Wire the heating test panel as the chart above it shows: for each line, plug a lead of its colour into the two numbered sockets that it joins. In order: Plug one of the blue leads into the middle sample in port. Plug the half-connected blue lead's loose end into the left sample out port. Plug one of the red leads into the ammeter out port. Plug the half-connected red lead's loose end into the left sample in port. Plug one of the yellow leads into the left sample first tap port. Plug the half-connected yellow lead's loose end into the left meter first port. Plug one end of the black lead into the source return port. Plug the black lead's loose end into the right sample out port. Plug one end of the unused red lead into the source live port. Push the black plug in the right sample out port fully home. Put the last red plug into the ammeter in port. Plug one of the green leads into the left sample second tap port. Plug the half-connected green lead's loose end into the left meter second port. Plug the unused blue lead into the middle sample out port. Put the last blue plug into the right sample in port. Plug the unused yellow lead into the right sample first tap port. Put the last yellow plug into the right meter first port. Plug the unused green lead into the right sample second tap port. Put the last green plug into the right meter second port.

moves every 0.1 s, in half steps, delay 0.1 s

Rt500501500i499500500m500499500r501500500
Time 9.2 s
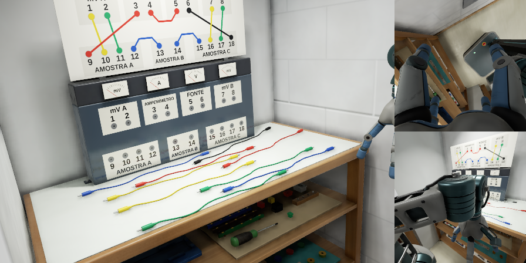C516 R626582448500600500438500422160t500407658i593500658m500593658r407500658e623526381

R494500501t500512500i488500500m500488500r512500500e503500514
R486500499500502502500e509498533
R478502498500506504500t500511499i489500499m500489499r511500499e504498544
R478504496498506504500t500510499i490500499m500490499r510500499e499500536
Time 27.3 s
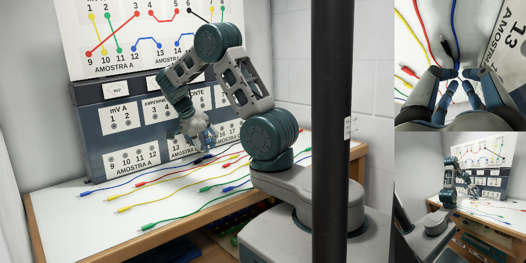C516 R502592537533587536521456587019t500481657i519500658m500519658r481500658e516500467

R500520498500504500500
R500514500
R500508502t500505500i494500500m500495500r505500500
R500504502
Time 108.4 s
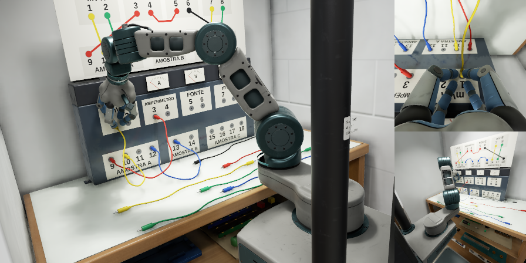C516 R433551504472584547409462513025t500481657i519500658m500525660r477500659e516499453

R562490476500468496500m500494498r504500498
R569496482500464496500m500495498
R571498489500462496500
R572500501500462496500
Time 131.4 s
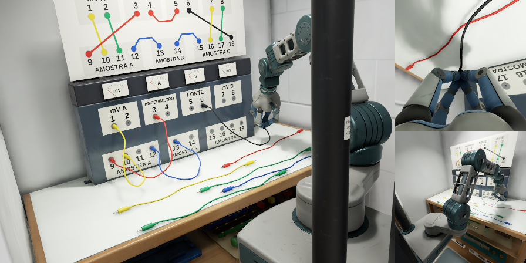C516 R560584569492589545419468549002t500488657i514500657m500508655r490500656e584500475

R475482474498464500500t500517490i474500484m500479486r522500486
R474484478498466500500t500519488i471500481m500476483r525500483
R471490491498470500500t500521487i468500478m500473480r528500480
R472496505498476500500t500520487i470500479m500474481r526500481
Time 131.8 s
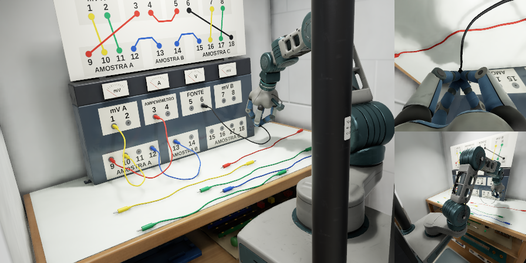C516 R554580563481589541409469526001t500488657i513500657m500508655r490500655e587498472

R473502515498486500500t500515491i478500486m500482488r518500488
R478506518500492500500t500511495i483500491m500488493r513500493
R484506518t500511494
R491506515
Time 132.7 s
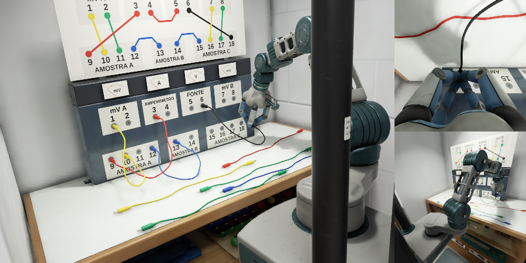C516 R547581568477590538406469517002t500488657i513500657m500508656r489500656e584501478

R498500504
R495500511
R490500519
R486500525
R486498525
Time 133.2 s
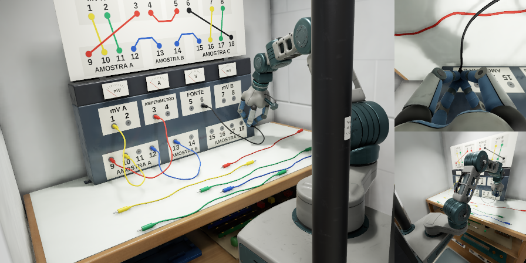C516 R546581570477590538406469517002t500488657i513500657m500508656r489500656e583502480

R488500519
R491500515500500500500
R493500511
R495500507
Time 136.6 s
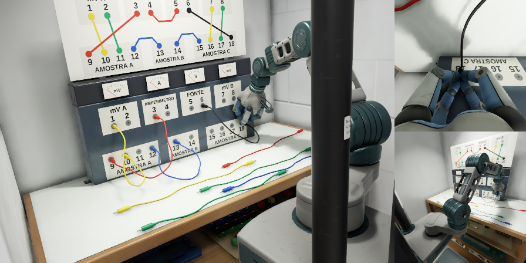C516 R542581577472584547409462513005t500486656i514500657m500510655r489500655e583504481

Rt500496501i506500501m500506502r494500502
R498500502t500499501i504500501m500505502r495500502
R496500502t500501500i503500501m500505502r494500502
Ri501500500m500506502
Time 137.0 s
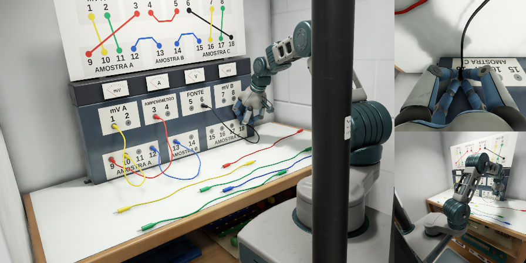C516 R543581576472584546409462513017t500480658i521500657m500516656r484500656e583504481

Ri499500500m500506503r494500502
Ri498500500m500506503r493500502
Rm500507503
Rr493500503
R498496502m500507503r493500503
R500488498m500508503
R505476491500494500500r493500503
R508464483500490500500
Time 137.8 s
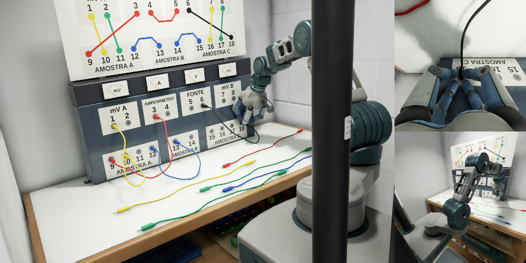C516 R543580575472584546408462514019t500481657i519500658m500519658r480500658e583503480

R518452474500484500500m500501500r498500501
R523444468498476500500m500496499r503500499
R527436465498470500500m500495498r505500498
R527432463498466500500
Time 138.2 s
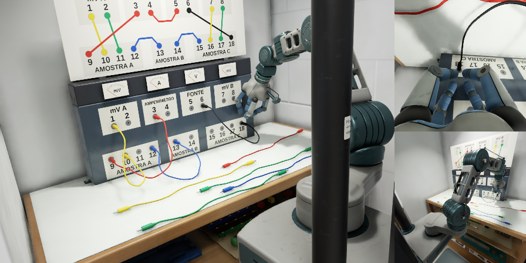C516 R546570570467584542407462503023t500481657i519500658m500523659r476500659e588500476

R524432460498462498500
R522436458498460498500
R514450455498460498500
R503466449496460498500
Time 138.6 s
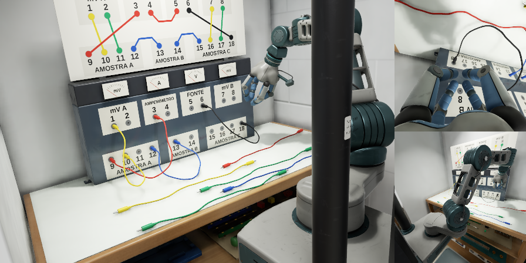C516 R551556561458585532409463479020t500481657i519500658m500520658r480500658e594499473

R487488443496460498500
R476508440498460500500
R466520435498460500500
R459528431498460498500
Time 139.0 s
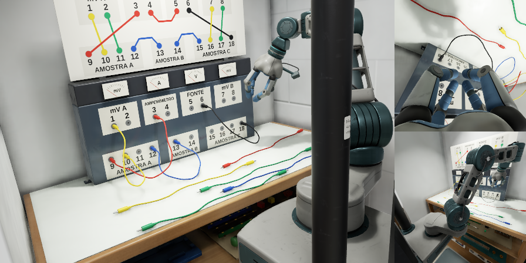C516 R549552550452586519419464454020t500481657i519500658m500519657r480500658e596499475

R455532432498460498500e495504494
R455532432498460498500
R459530431498460498500
R457530432498460498500
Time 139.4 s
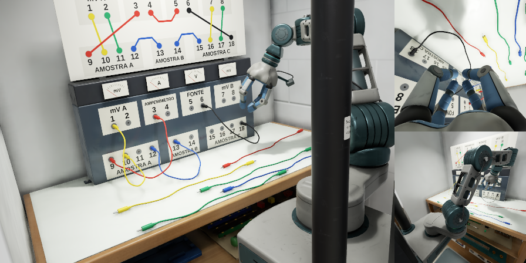C516 R541558535450587503435465433020t500481657i519500658m500519657r480500658e595499472

R457530432500462498500
R459532431500462498500
R458532436500462498500
R457534446500462498500
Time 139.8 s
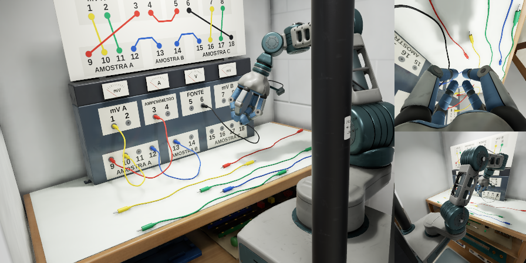C516 R532565519452587489456466417020t500481657i519500658m500519657r480500658e592499470

R460538462500462498500
R464544479500462498500
R466552497500464498500
R471554511500470498500
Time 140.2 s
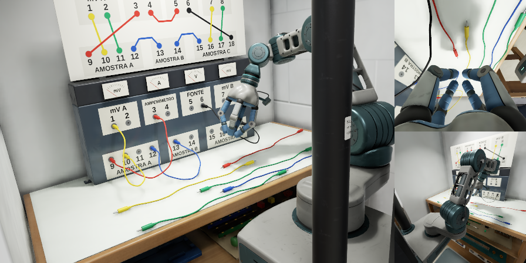C516 R523573510459588476481466408020t500481657i519500658m500519657r480500658e586501474

R477548512500476500500
R485540511502484500500
R490528505502492500500
R494518499
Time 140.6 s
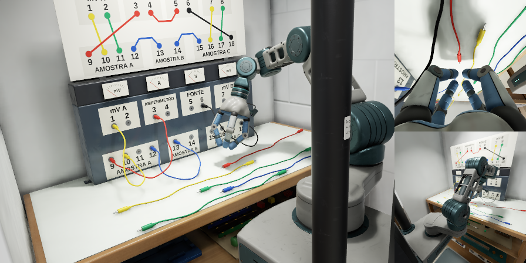C516 R518584512464588469499466406020t500481657i519500658m500519657r480500658e579507483

R498508498
R500502500500500500500
R500500500
hold
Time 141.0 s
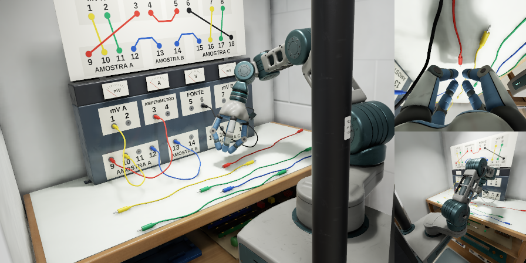C516 R518586512465588469500467406020t500481657i519500658m500519657r480500658e578508483

hold
hold
R500508500
R498518498e502514500
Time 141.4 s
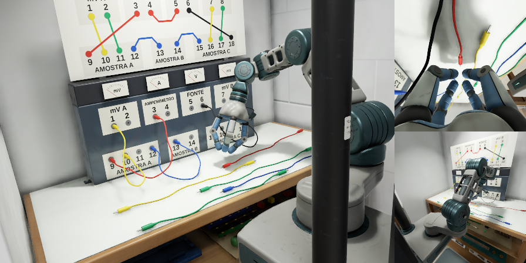C516 R518586512465588469500467406020t500481657i519500658m500519657r480500658e578508483

R498532498502498500500
R500542498
R500540498
R500532498
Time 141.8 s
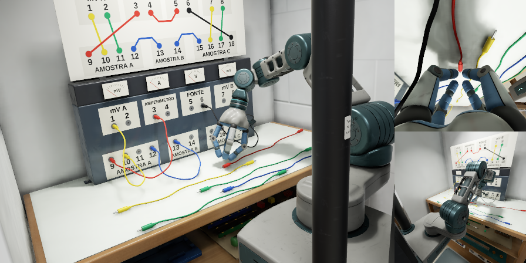C516 R517594512465588469501467406020t500481657i519500658m500519657r480500658e578512483

R500520500
R500512500t500505500i494500500m500495500r506500500
R500506500
R500504500t500505500i494500500m500495500
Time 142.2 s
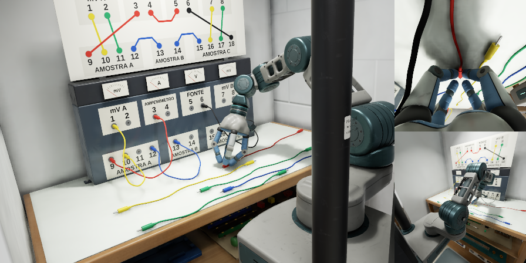C516 R517598511465589469501467406015t500483657i517500658m500517658r483500658e578514484

R500504500t500505500i495500500m500495500r505500500
R500506500t500509495i485500492m500487493r514500493
R500508498t500519489i471500482m500474484r527500483
R498510498t500522486i467500477m500471480r529500479
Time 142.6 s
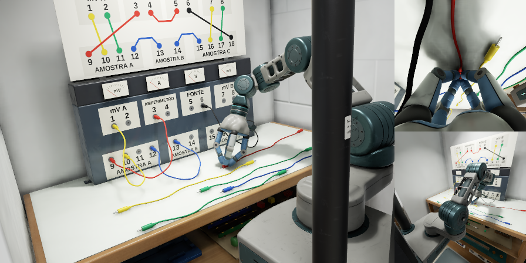C516 R518598512465589470501468405005t500487657i514500658m500511656r490500656e578514483

Rt500519489i471500481m500475484r525500483
R498510498i471500481m500476484
hold
hold
hold
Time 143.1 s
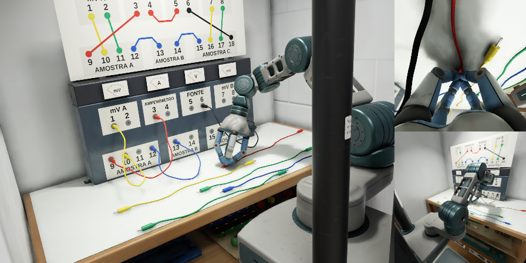C516 R518598512465589470501468405003t500487657i512500657m500509655r491500656e578514483

R498504498
R498498498
R498488498
R500474498t500521487i468500478m500473481r527500480
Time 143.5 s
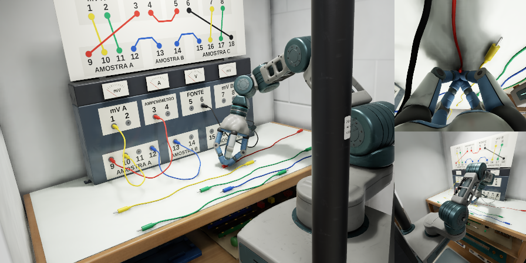C516 R517598512465589469501468405003t500487657i512500657m500509655r491500656e578514483

R503466494500504500500t500524485i465500475m500470478r530500477
R507464491500510500500i464500474m500470477r531500476
R508468483500518500500
R510472479500524500500
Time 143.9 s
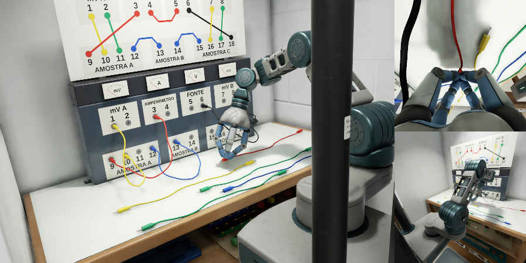C516 R518591510464589471495468405003t500487657i512500657m500509655r492500656e580510481

R510478479500528500500
R507482485500532500500
R501482494500536500500
R496476502500538500500
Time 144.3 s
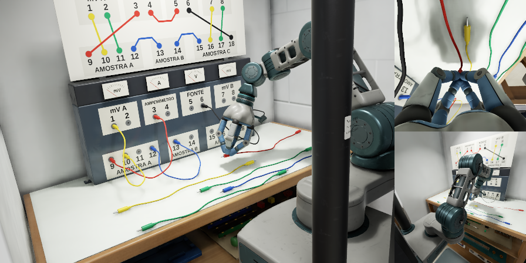C516 R520587507458589480475468409003t500487657i512500657m500509655r492500656e585504471

R491472511500538498500
R486468517500536498500
R484466520500536500500
R484466520500538500500
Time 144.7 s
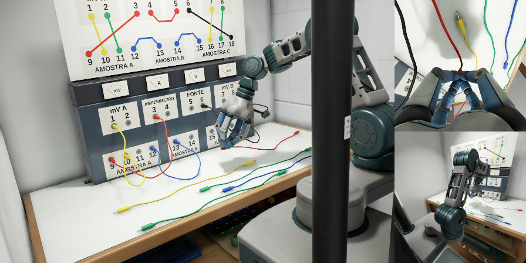C516 R517580510455589492450468420003t500487657i512500657m500509655r492500656e587500464

R484468520500538500500
R484468520500536498500
R484466520500536498500
R484466520502538500500
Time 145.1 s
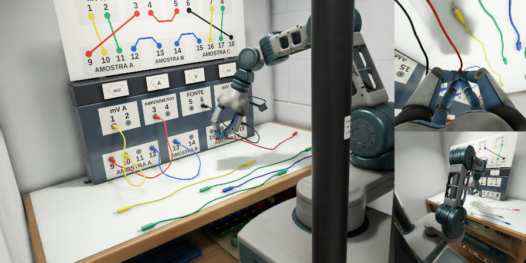C516 R514573514455589504430468437003t500487657i512500657m500509655r492500656e586497460

R484468520502538500500
R484468522500538500500
R484466522500536498500
R484466522500536498500e487502493
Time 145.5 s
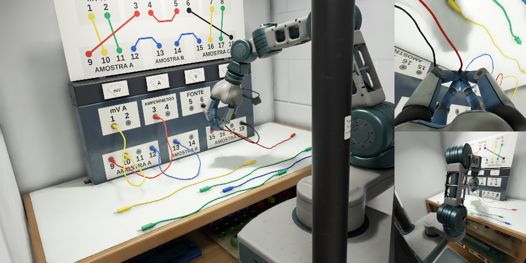C516 R511566519458589517415468459003t500487657i512500657m500509655r492500656e585495456

R484466520500538500500
R484468520500538500500
R482468520502538498500
R482468522502536498500
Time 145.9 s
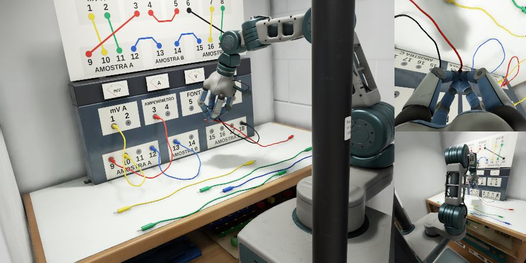C516 R507559524465590527406468484003t500487657i512500657m500509655r492500656e582495456

R482470522500534500500
R482474526500532500500
R479482530500528498500
R477492530500522498500
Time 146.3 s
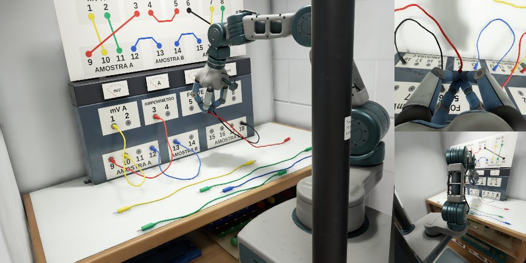C516 R504553529473590534405469508003t500487657i512500657m500509655r492500656e576495458

R479500532502514500500
R483504530502506500500t500522486i467500476m500473480r528500479
R486504523t500517491i475500484m500480487r521500487
R489506515t500512494i482500490m500487493r514500492
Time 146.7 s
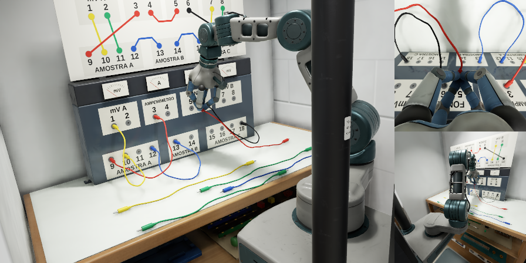C516 R500553535477590536406469516003t500487657i512500657m500509655r491500656e568497463

hold
hold
R500500500m500486492
hold
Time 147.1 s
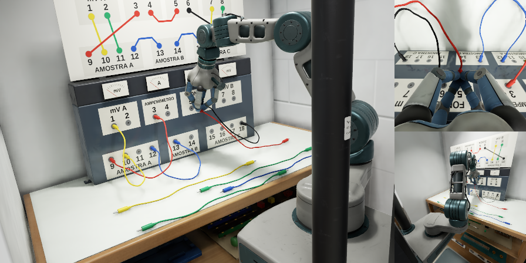C516 R499553537477590537406469516004t500487657i512500658m500510656r491500656e567498464

R500500500500502500500
R500500500
hold
hold
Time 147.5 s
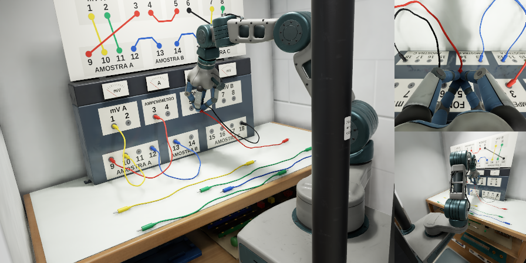C516 R499553537477590537406469516004t500487657i512500658m500510656r491500656e566498464

R496500504500498500500
R493500511
R488500521500498500500
R484498526
R486500523500498500500
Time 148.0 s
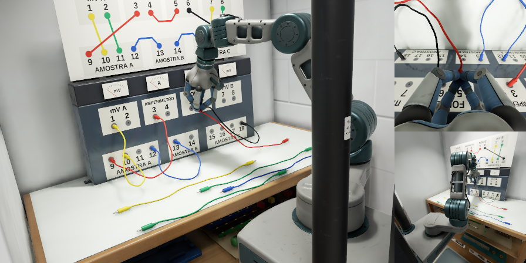C516 R497553539476590537406469515004t500487657i512500658m500510656r491500656e565499466

R488500519
R491498515
R493500511
R495500509
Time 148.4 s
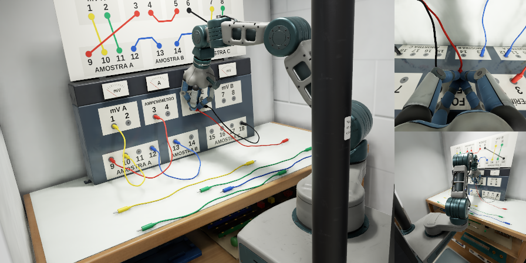C516 R495553544476590536406469514004t500487657i512500658m500510656r491500656e561500470

hold
Rt500515492i478500487m500483489r518500489
Rt500517490i475500484m500479486r521500486
Rt500519489i471500481m500476484r524500483
Rt500522487i468500478m500473481r527500480
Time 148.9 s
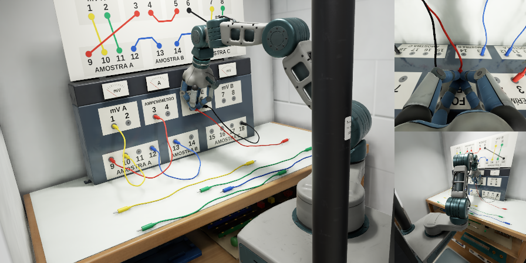C516 R494553544476590536406470514003t500487657i512500658m500509656r491500656e560501471

R498500504502500502500t500525484i464500473m500469476r531500476
R497500506509500505500
R497498508513500509500e515504489
R497498508515500509500t500523486i467500476m500473480r528500479
R495498511515500509500t500524485i466500475m500471478r530500478
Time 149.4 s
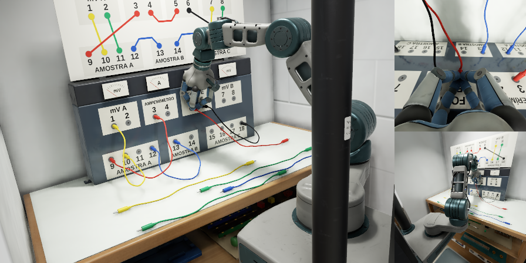C516 R494553545473587541407465513003t500487657i512500658m500509655r492500656e562501469

R491498515t500524484i464500473m500470477r531500476
R490498519504500504500
R488500521
R490500517
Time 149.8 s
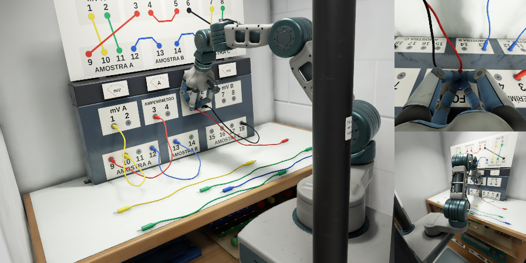C516 R493553546471585545408463511003t500487657i512500658m500509655r492500656e564501468

hold
hold
R493500511
R496500504
R500500500
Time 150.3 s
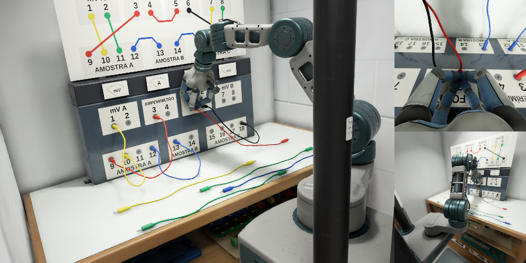C516 R493553546471584545408462511003t500487657i512500658m500509655r492500656e564501468

R502500498
hold
R502500498t500523486i467500476m500472479r528500479
Rt500517491i474500484m500480487r521500487
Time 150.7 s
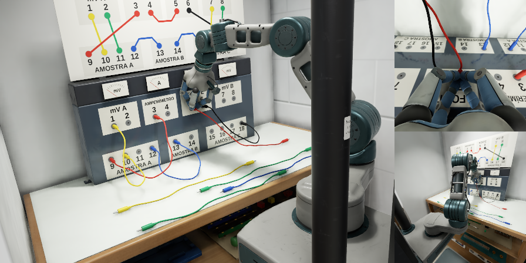C516 R493553546470584546408462511003t500487657i512500658m500509655r492500656e565501467

Rt500512494i482500490m500487492r513500492
Rt500513493i480500488m500486491r515500491
Rt500509495i486500492m500491494r510500494
Rt500501498i498500497m500501499r499500499
Rt500495500i506500499m500508501r491500501
Rt500494500i507500500m500509502r491500501
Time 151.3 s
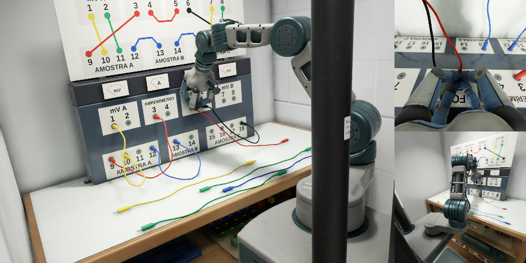C516 R493553546470584546408462510006t500486657i513500657m500511656r490500656e565500467

Rt500494501i507500501m500507502
Ri506500501m500506502r493500502
Rt500499500i502500500m500506502r493500502
Rt500501500i499500500m500506502r492500503
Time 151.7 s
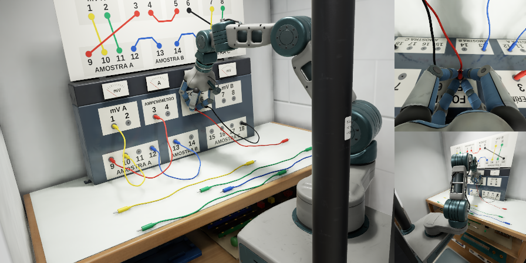C516 R494553545470584545408462511017t500480658i520500658m500515656r485500656e565500467

Rm500507502r492500503
Rr492500503
Rm500507503r491500504
R496498504m500507503
Rr490500504
R498494502m500507503
R502490502r490500504
R514488503502500502500m500507503
